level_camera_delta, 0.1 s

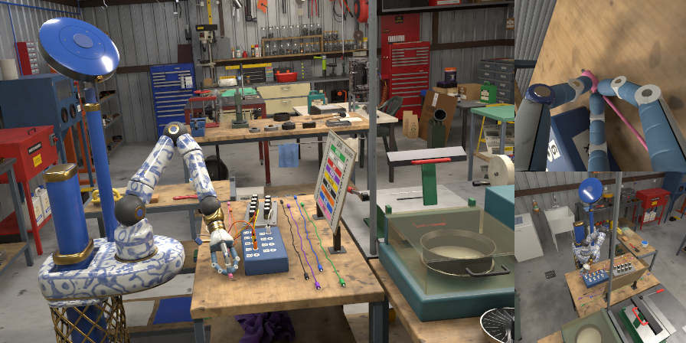R -149 764 1472, 24 70 -67, -13 71 69, 8, tips 0 -19 147, 9 1 143, -9 0 143. Base. Camera 1685, -2 27 96, 100 7 0

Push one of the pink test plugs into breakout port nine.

R501483501516510484501t500501500i483495489m517497490 B500500500
